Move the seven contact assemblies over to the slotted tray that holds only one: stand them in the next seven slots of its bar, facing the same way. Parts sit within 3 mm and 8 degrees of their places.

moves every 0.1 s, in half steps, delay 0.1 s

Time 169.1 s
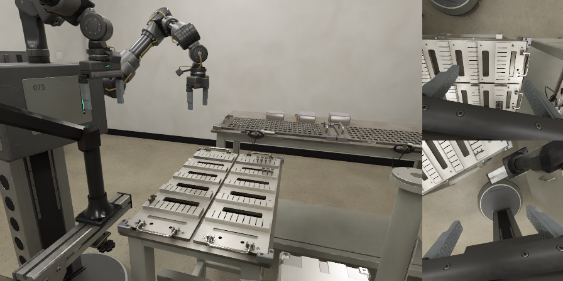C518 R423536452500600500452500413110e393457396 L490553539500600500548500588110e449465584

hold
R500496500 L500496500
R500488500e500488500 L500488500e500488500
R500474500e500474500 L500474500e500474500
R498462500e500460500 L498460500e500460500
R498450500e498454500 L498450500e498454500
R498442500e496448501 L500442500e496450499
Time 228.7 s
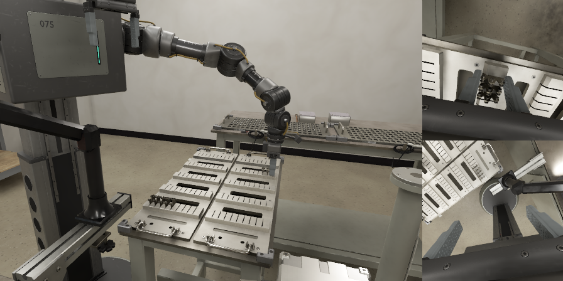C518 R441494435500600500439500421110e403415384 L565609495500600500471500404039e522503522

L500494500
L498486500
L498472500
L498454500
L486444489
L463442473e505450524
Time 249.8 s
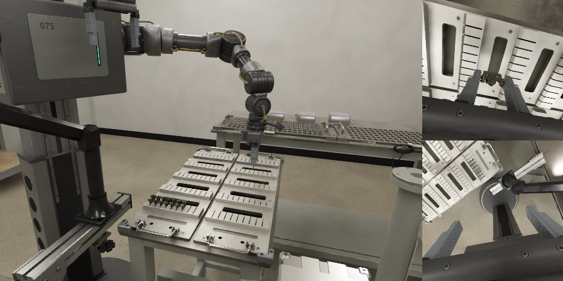C518 R441494435500600500439500421110e402415384 L543594484501600500471501404039e523491532

L414500414e503504435
L412500413e501508428
Re500502502 L411502415
L411502415
L413500416
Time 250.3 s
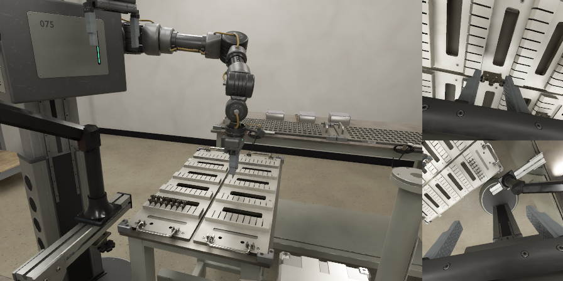C518 R441494435500600500439500421110e403415384 L522595463501600500471500404039e523492517

L414496414e486508404
L412500413e481506401
L414500414
L420502421
L427504427
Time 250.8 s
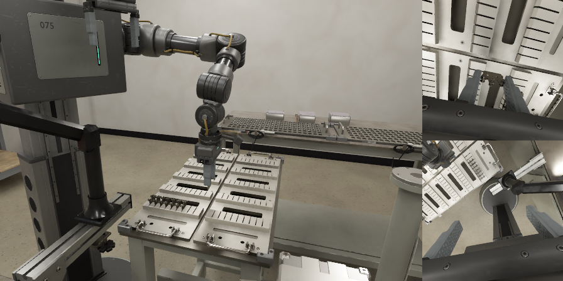C518 R441494435500600500439500421110e403415384 L501595443500600500471500404039e520495494

L436512440
L448520451
L466530469
L485534484
L495532495
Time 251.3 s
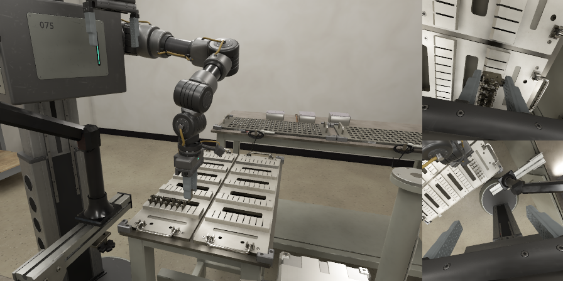C518 R441494435500600500439500421110e403415384 L488599431500600500471501404039e513500478

L500520498
L500510500
hold
hold
hold
hold
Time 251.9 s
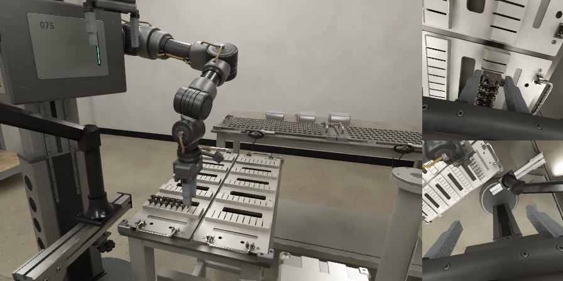C518 R441494435500600500439500421110e403415384 L488603430500600500471500404039e511504477

L500502502
L500506502
L498508501
L498508500
L500508500
L502506499
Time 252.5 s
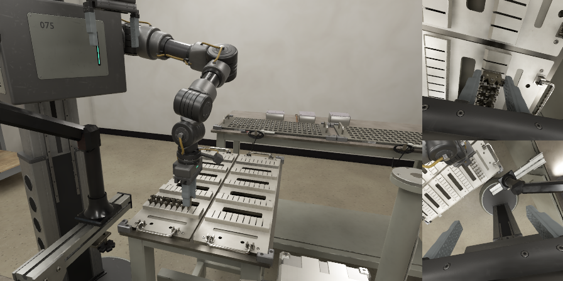C518 R441494435500600500439500421110e403415384 L488604430500600500471500404039e511505477

hold
L502500499
hold
L500500500
L498502501
L496502501
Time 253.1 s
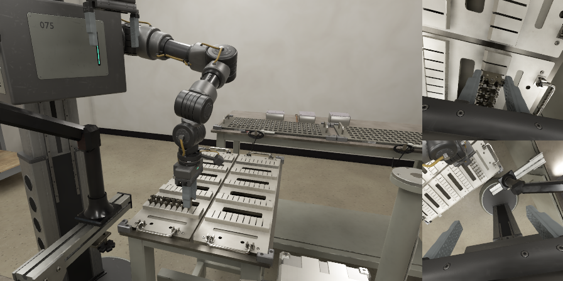C518 R441494435500600500439500421110e403415384 L488605430500600500471500404039e511505477

hold
L500504500
L500508500
L500512500
L500512500
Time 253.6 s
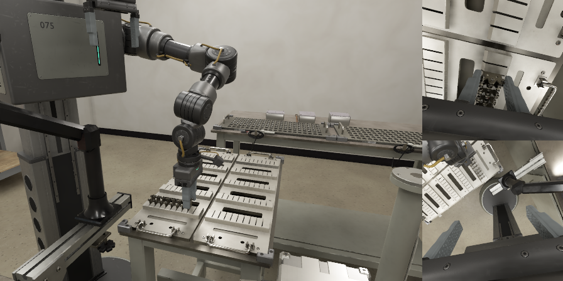C518 R441494435500600500439500421110e403415384 L488606430500600500471500404039e511506477

L502512500
L502510500
hold
hold
hold
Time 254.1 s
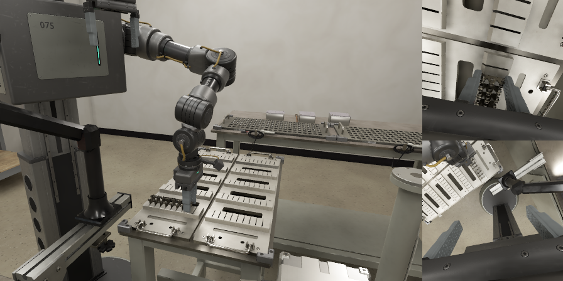C518 R441494435500600500439500421110e403415384 L488609430500600500471500404039e510508477

L500500500500500500515
hold
hold
hold
L498490500
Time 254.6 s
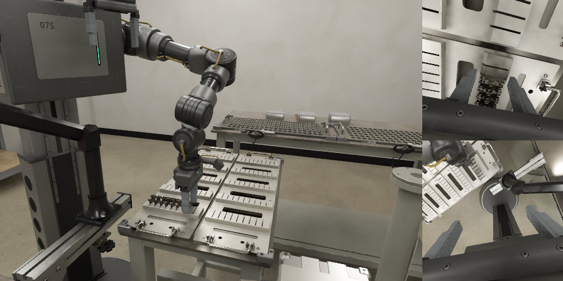C518 R441494435500600500439500421110e403415384 L488609430500600500471500404054e510508477

L498474500
L500450500500500500540e509460498
L500428502500500500540
L500412508500500500540
L501408521500500500528
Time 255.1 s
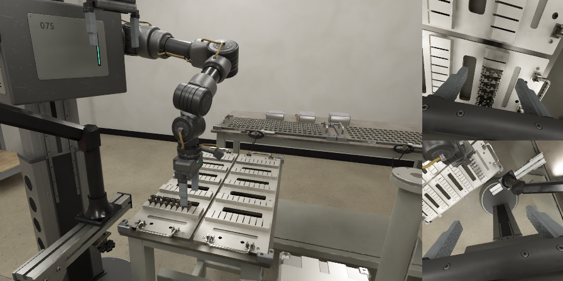C518 R441494435500600500439500421110e402415384 L488598430501600500471500404089e512501477

L502418533
L502438544
L500460541502500500500
L501476531
L500486516
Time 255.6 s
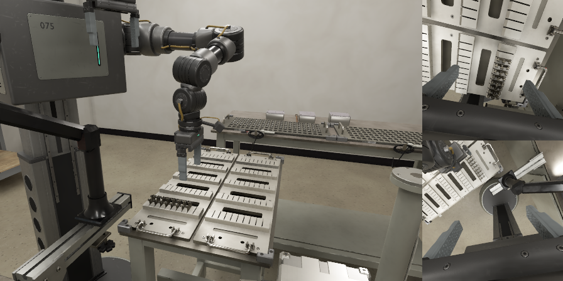C518 R441494435500600500439500421110e402415384 L488582439501600500471500404110e517489485

hold
L500500502
hold
hold
hold
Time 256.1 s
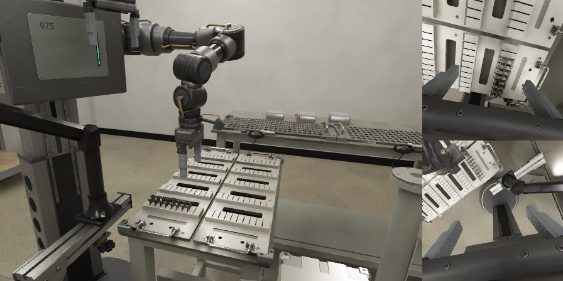C518 R441494435500600500439500421110e402415384 L489581440501600500471501404110e518488487

hold
hold
hold
hold
hold
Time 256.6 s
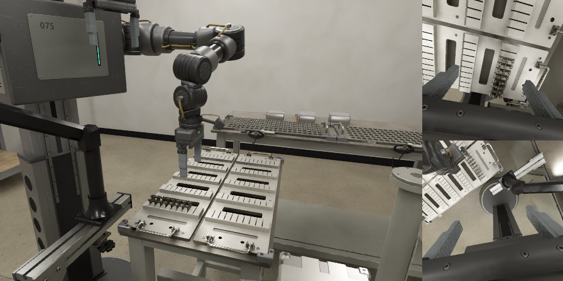C518 R441494435500600500439500421110e402415384 L489581440501600500471501404110e518488487

done
